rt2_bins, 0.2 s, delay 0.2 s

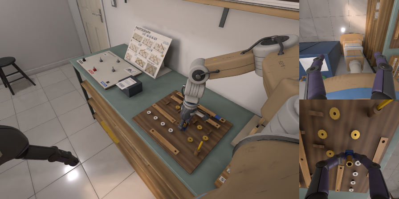R 307 -468 62, 0 0 -100, -13 99 0, 17, tips 0 -17 146, 0 17 146. L 282 48 350, -1 0 -100, 0 -100 0, 126, tips 0 75 146, 0 -74 147. Base. Head -40 42. Camera 81 -57 637, 57 -48 -67, -64 -77 0

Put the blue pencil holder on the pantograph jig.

0 150 139 147 128 129 123 251 128 128 128 128 128 128 128 128 128 128 128 128 0 128 128 128 128 128 128 128 128 128 128 128
